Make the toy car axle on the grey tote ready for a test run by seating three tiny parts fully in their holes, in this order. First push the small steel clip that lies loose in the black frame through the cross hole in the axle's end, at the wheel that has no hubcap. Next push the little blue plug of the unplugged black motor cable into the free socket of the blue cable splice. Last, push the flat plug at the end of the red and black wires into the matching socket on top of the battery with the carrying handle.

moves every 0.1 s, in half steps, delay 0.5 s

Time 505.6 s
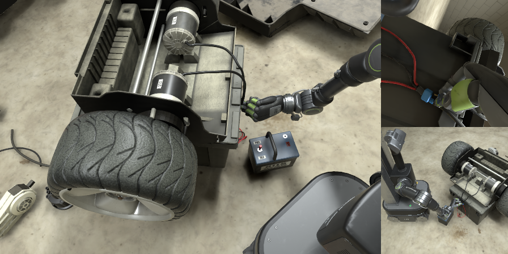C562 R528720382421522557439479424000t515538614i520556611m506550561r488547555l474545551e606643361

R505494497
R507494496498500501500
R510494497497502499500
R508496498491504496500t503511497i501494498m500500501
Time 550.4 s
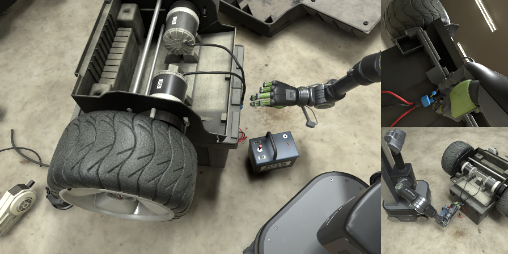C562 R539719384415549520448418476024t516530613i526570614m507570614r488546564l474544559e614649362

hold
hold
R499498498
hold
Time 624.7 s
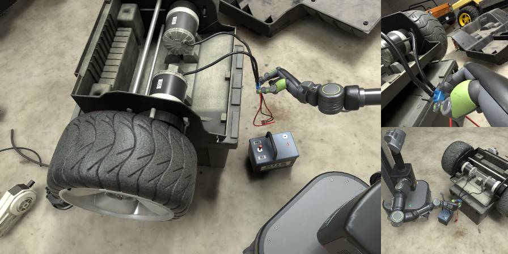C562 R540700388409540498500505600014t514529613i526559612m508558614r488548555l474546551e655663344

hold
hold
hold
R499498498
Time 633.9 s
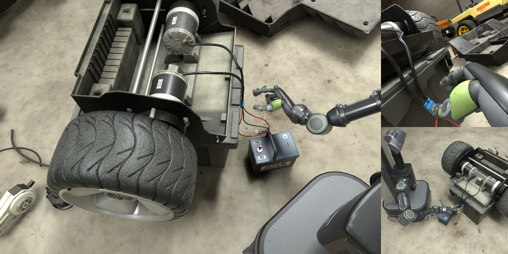C562 R540720388407535508504487599037t516523613i526577614m507577615r488546564l474544558e643664354

R507490501531478486500
R508488498530478485500
R508488498530478485500
R509488500531478486500
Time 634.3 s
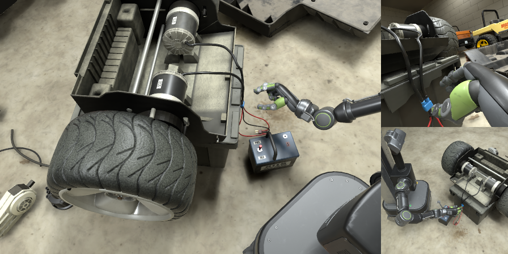C562 R542719388410544501484465592037t516523613i526577614m507577615r488546564l474544558e648664350

R506490499531476486500
R506490499533476486500
R506490499530478485500
R508490498530478485500
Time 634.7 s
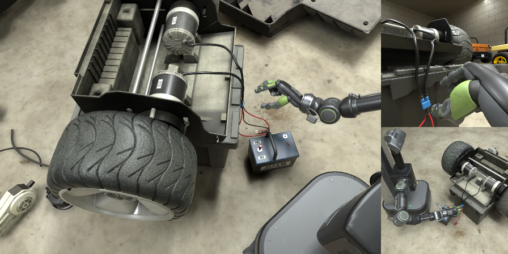C562 R544717387415553498466449579037t516523613i526577614m507577615r488546564l474544558e651664348

R508488498531478486500
R508490498531476486500
R507490496531476486500
R505492497530478485500
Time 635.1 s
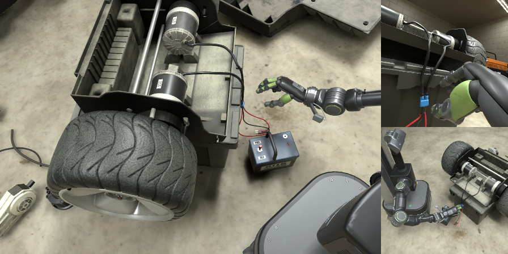C562 R546715388421562498449438560037t516523613i526577614m507577615r488546564l474544558e653664346

R505492497527480486500
R505492497523482488500
R505494497518488491500
R504496498511492495500
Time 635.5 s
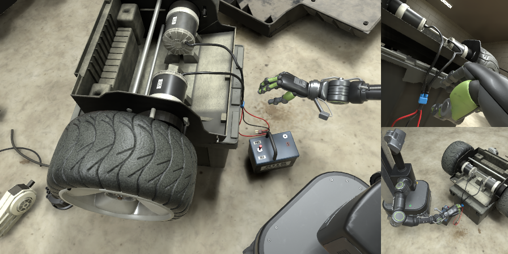C562 R548714387428569500436433537037t516523613i526577614m507577615r488546564l474544558e655664344

R502498499507494496500e497492504
R500498500505496497500
R500498500505496497500e496492502
R500496500505496497500e497490504
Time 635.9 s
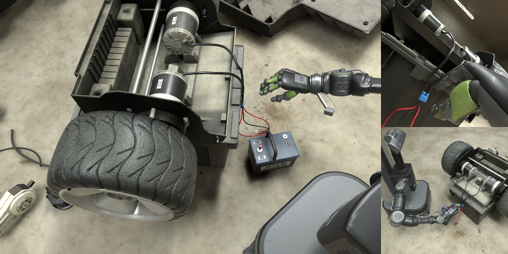C562 R549712387434575504426434516037t516523613i526577614m507577615r488546564l474544558e655664344

R499496498504496498500e496490502
Re499494503
hold
hold
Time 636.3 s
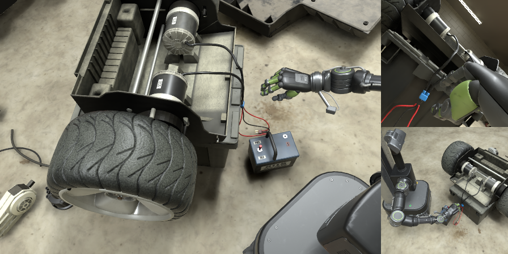C562 R550712387435576506425435511037t516523613i526577614m507577615r488546564l474544558e655662345

hold
hold
hold
R498500496
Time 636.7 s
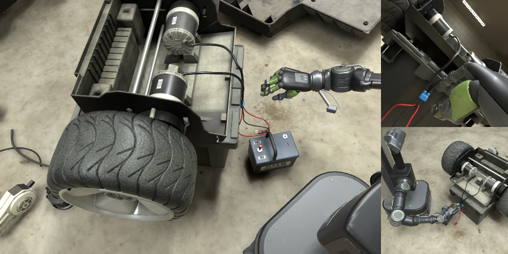C562 R550712387436577506424436508037t516523613i526577614m507577615r488546564l474544558e654661345

R496500496499498503500
R495502494
R495502494497498504500
R491502491497496504500
R489504488496494504500
R487504487496494504500
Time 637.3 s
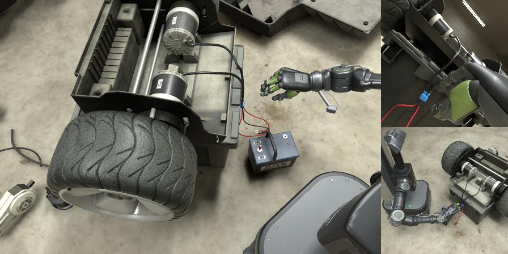C562 R549712387435576505424435507037t516523613i526577614m507577615r488546564l474544558e654661345

R486504485497494504500
R485504483498494505500
R485504483498492505500e491510509
R484504481498490505500e489508510
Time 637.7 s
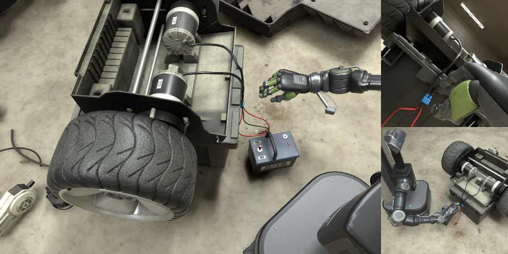C562 R547713385433574502426433507037t516523613i526577614m507577615r488546564l474544558e653662346

R484502481499490503500e488506511
R485502483501490502500
R488502486501490502500e489504510
R492502488503490501500e490498512
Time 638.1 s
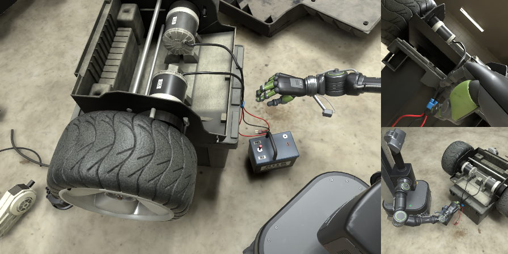C562 R545714382431572497428431505037t516523613i526577614m507577615r488546564l474544558e652665347

R493502490504490500500e488490513
R498500496505492497500
R504500500505492497500
R509500504507494496500
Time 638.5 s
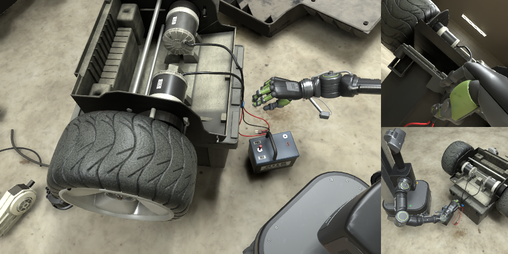C562 R542714378430571493429430500037t516523613i526577614m507577615r488546564l474544558e649666349

R512498510507496496500
R517496516509498495500
R523496520509498495500
R525494523511500495500
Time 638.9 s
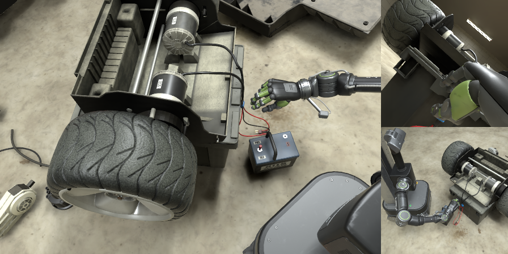C562 R541715377431572490429430493037t516523613i526577614m507577615r488546564l474544558e647664351

R528492524509502495500
R529490526509502495500
R531490525509502495500e472424512
R529490526509504495500e471424513
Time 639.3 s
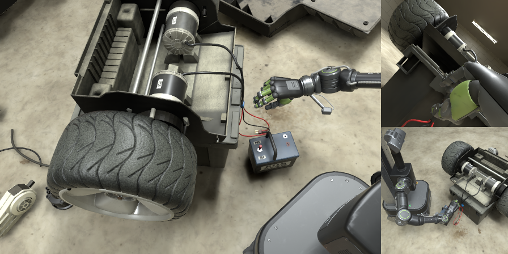C562 R545714380433574493427432488037t516523613i526577614m507577615r488546564l474544558e647661351

R536488531509508495500e483438502
R533488526507506496500e501470493
R522494516503504496500
R515494512504502498500
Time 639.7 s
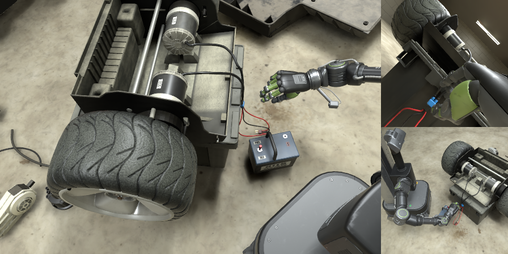C562 R550713384434575498426435485037t516523613i526577614m507577615r488546564l474544558e649658350

R511496508504502498500
R506498504
R503498501
hold
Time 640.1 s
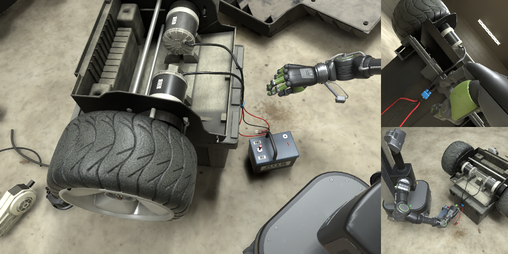C562 R555711389436577503424437484037t516523613i526577614m507577615r488546564l474544558e645647351

hold
R500500500504494498500e488492506
R500502500510486497500e475484513
R502502499515478495500e463480519
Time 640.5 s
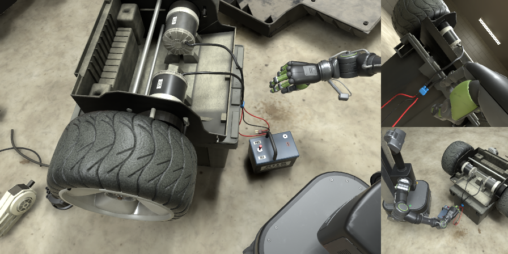C562 R557711391437577506423438484037t516523613i526577614m507577615r488546564l474544558e646646350

R502502499518472495500e454478521
R502504499520468495500e450480521
R502504499521468494500e447480520
R502504499521468494500e447480515
R502504499521470494500e446482514
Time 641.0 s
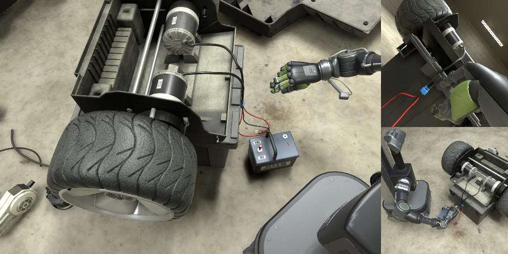C562 R557711391437578505423440477037t516523613i526577614m507577615r488546564l474544558e642643352

R502504499521470494500e447484511
R503502501521468494500e449488510
R503504501521468494500e448488508
R502504499521470494500e449488506
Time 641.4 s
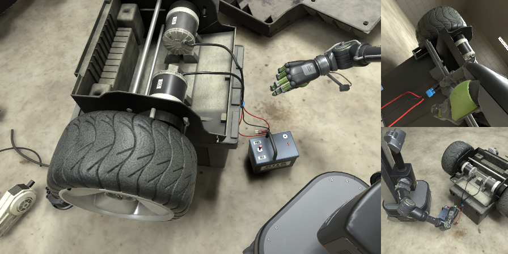C562 R558712391440580503429448453037t516523613i526577614m507577615r488546564l474544558e632639356

R502504499521470494500e450488503
R503504501521468494500e451490500
R504504500521468494500e451492500
R502504499521468494500e451490496
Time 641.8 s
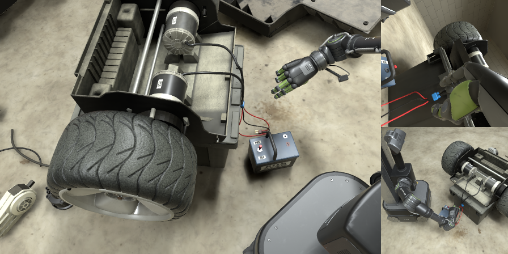C562 R559713391443582502439459432037t516523613i526577614m507577615r488546564l474544558e621636358

R502502499521470494500e452490493
R502504499521470494500e453490492
R504504498522468495500e453492490
R502504499521470494500
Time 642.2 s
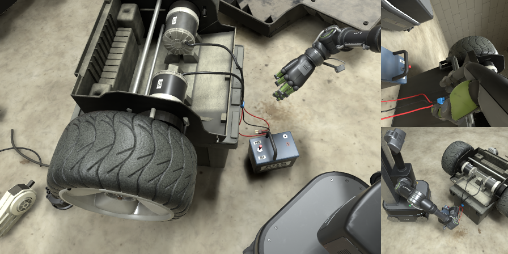C562 R559714391445584502452471417037t516523613i526577614m507577615r488546564l474544558e614635358

R502502499518474495500e458492488
R500500500513480495500
Re474498493
R502500499504496498500
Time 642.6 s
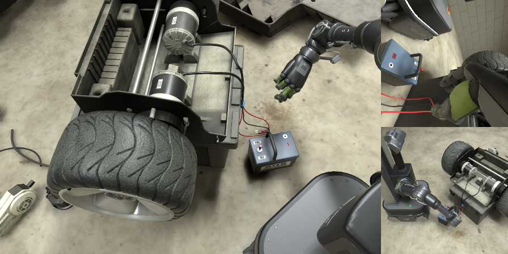C562 R560715391448586503473488404037t516523613i526577614m507577615r488546564l474544558e602632357

hold
hold
hold
R499502498
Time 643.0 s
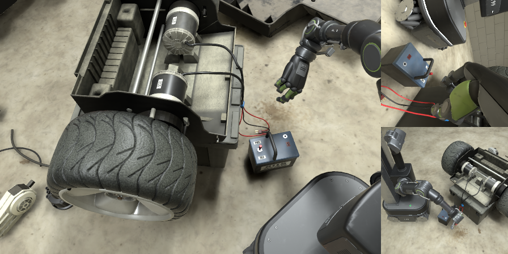C562 R560716391450587504490499401037t516523613i526577614m507577615r488546564l474544558e596631355

R499514498e500516500
R500530500e500534500
R500544500e500548500
R500554500e499554503
R499556498e499554503
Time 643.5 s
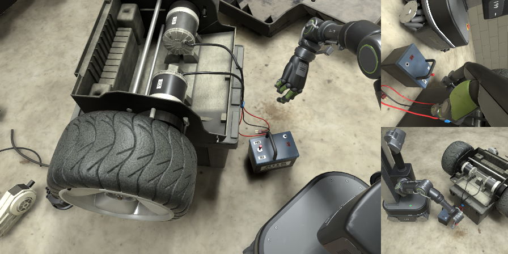C562 R560716391450587505490500400037t516523613i526577614m507577615r488546564l474544558e595631355

R500552500e499552503
R500544500e500546500
R500542500e500546500
R500544500e500546500
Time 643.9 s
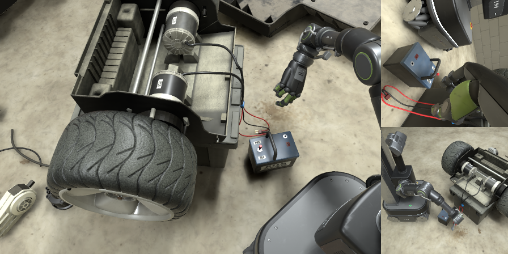C562 R560725391450587505490500400037t516523613i526577614m507577615r488546564l474544558e595639355

R500538500e502542499
R500524500e503532496
R499508498
hold
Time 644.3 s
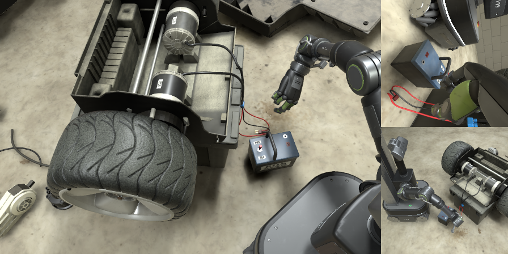C562 R560735391450587505490500400037t516523613i526577614m507577615r488546564l474544558e595649355

hold
hold
hold
hold
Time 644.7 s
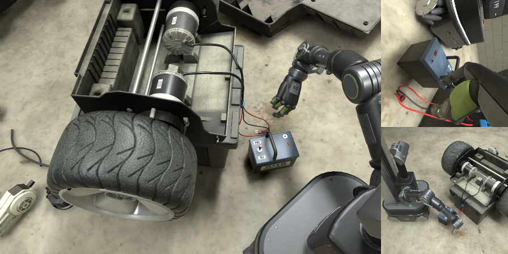C562 R560741391450587505490500400037t516523613i526577614m507577615r488546564l474544558e595656355

Rt500498500i499502500m500498499
Rt500492501i498510499m499486492
Rt500483501i496517497m498477478
Rt500478500i495520496m499477463
Rt500482499i495516496m501489467
Ri495510497m501497482
Rm500498494
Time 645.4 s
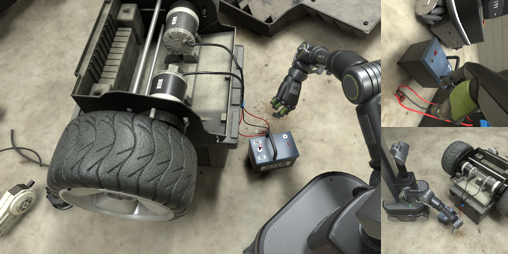C562 R560741391450587505490500400038t516522613i525578614m507575614r488546564l474544558e595655355

Rm500499496
R500500500t500501500i499499500
R505510502501498506500t500507500i499494502
R511526504500496513500t500511500i499490503
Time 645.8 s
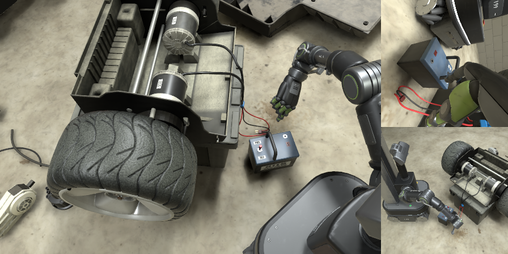C562 R560741391450587505490500400057t516501614i520597610m506551576r488546564l474544558e595655355

R517542507500494522500t500511500i500492502
R518552509502492526500t500510500i500490502
R520560508502492526500t500510500i500489502
R516564505502492521500t500509500i500489501
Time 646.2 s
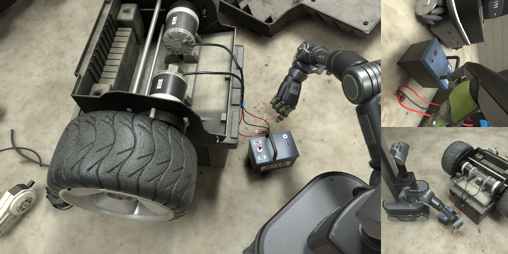C562 R560741391450587505490500400059t516499614i517599609m506550571r488546564l474544558e595656355

R510572502503494514500t500508500i500495501
R504576498502498508500t500507499i500497500
R501574497t500499499i500497500
R498564496t500506499i501490500m500500499r500500499l500500499
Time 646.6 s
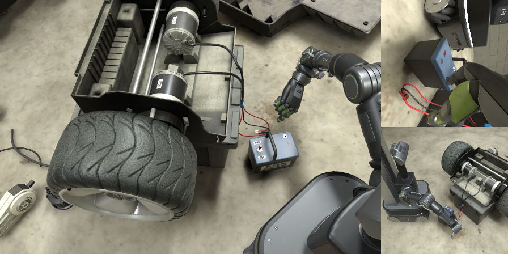C562 R563748392439580503494499400042t516511614i517588612m506550571r488546564l474544558e599663359

R499542498t500502500i500501500m501500500r499500500l500499500
R499518498m500500501
Rm500500501l500500501
hold
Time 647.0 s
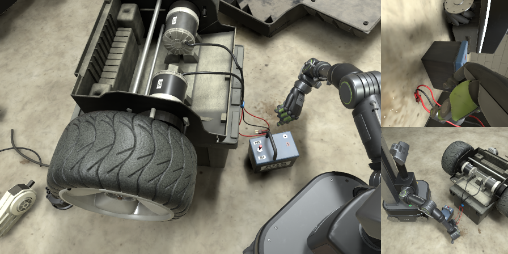C562 R565764392431572500499499400026t516521613i517577613m506550571r488546564l474544558e600680363

hold
hold
R497504495t500499500i500502500
R494512492t500498500i499504500
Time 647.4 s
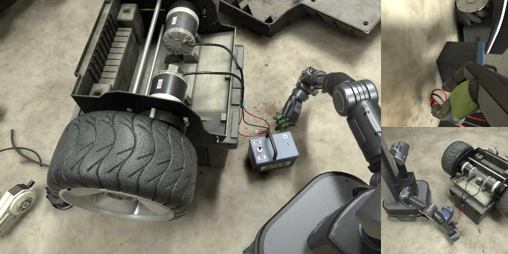C562 R565772392431572501498499400023t516523613i518575613m506550571r487546563l474544558e600685363

R491520487500498500500
R488524486503498501500
R480520488i500501500
R475514490
R469508496
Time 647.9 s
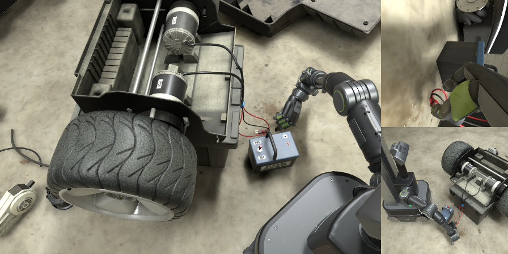C562 R564772392431572501498500400024t516523613i518576613m506550571r487546564l474544558e599685363

R465506497
R463502498
R464502500
R469502500
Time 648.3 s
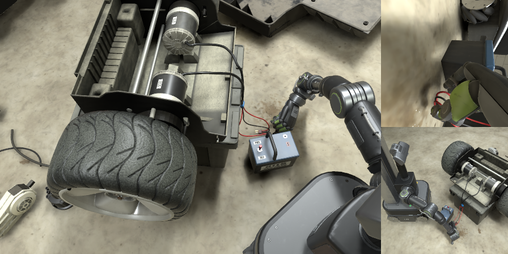C562 R561777389430572501499501400027t516522613i517579613m506550571r487546564l474544558e597687362

R475502499
hold
hold
R500498500
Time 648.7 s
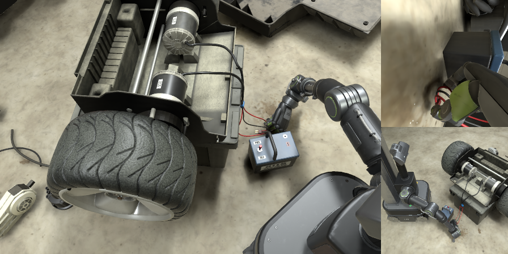C562 R554778389430572501499501400027t516521613i517579613m506550571r487546564l474544558e594690361

hold
hold
R498498501500504500500t500505500i500495500r501500500
R498500501500508500500e512496505
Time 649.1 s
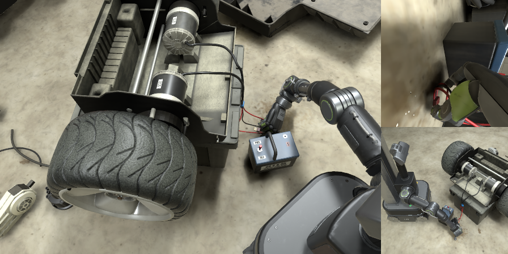C562 R550779389430572501499501400027t516521613i517579613m506550571r487546564l474544558e593691361

R498500501500512500500
R497500504500516500500t500503500i500496500
R496500504500518500500t500501500i500499500
R496500502500518500500t501507498i501493499m500500498r500500499l500500499
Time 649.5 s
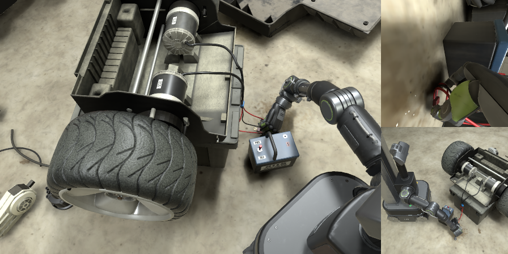C562 R550778389430572502498501400026t516522613i517578613m506550571r487546564l474544558e593691361

R496500502500516500500t500500501i500499500m500500499r499500500
R496500502500516500500t501508498i501492499m500500499r500500499
R497500504500514500500t500499501i500504500m500500501r500500501
R497498504500512500500l500500501
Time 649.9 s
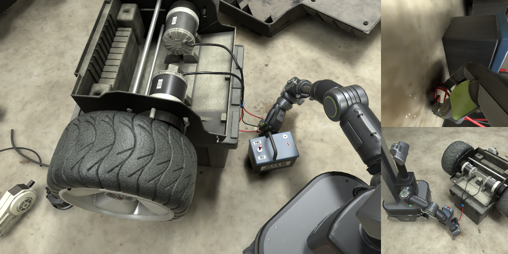C562 R549779389431572508488500401019t516527613i518574613m506550571r488546564l474544558e595688362

R498498501
hold
hold
hold
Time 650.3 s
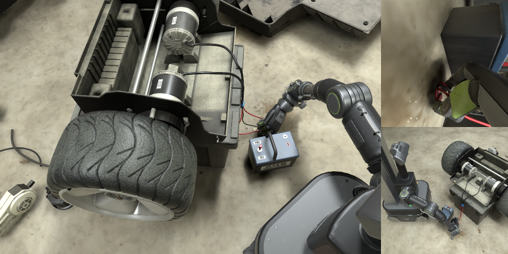C562 R549779390432572516477500403011t517532612i519567613m506550570r488546563l474544557e596686362

hold
R496498502
R492498502
R492498502
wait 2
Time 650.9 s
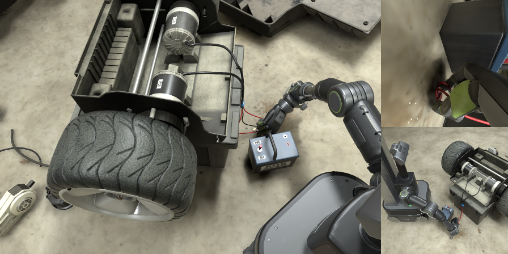C562 R549779390433572518475500403016t517529613i518572613m506550571r488546564l474544558e597685362

hold
hold
R500500500
R500502500
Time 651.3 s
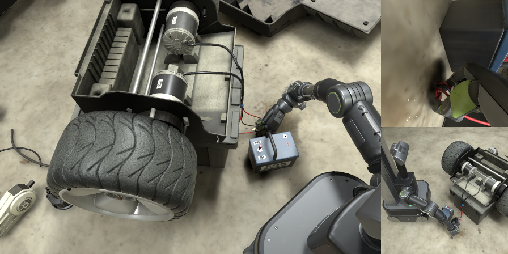C562 R547779391433572517475500403016t517529613i518572613m506550571r488546564l474544558e596685362

hold
Rt500499500
R500500500
Rt500499500
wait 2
